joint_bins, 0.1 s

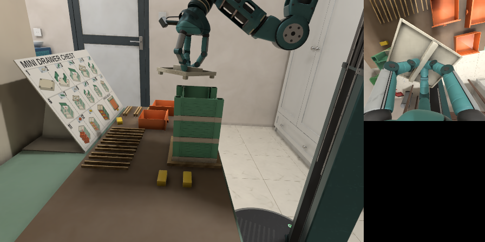R joints -13 1 124 36 -95 137, 378 145 254, 2 8 -100, -35 -93 -8, 5, tips 0 -19 151, 5 3 152, -5 3 151. Torso joints 837. Base. Camera 138 769 345, 35 -86 -38, -92 -40 5

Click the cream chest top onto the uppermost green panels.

114 132 123 134 115 111 40 128 128 128 128 128 128 128 128 128 128 128 128 128
